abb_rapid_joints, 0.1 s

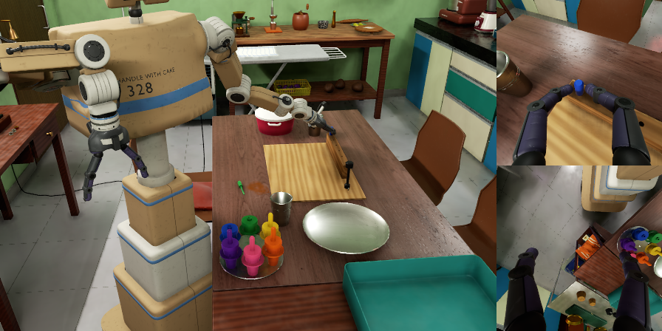R joints 116 43 -101 128 -84 19 84, 309 -267 361, 0 0 -100, 0 100 0, 126, tips 0 -74 146, 0 74 147. L joints -22 28 44 64 4 -30 140, 108 827 88, 13 77 -62, 99 -17 0, 19, tips 0 18 146, 0 -18 146. Torso joints 616. Base. Camera 1178 -628 882, -65 59 -48, 68 74 -2
T_ROB_R: MoveAbsJ [116.1,43.1,-101.1,128.4,-83.7,18.9,84.5], vmax, fine, tool0;
T_ROB_R: g_MoveTo 126.1;
T_ROB_R: Set_thumb [0.0,-74.4,146.1];
T_ROB_R: Set_index [0.0,73.6,146.7];
T_ROB_L: MoveAbsJ [-22.1,27.8,44.2,64.3,4.4,-30.0,139.7], vmax, fine, tool0;
T_ROB_L: g_MoveTo 18.6;
T_ROB_L: Set_thumb [0.0,17.5,145.7];
T_ROB_L: Set_index [0.0,-17.6,146.2];
Set_torso [615.9];
Set_base [0.0,0.0,0.0];

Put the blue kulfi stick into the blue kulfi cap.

T_ROB_L: MoveAbsJ [-21.8,27.8,44.3,63.8,4.3,-29.8,139.5], vmax, fine, tool0;
T_ROB_L: g_MoveTo 11.3;
T_ROB_L: Set_thumb [0.0,13.5,145.7];
T_ROB_L: Set_index [0.0,-13.6,146.2];
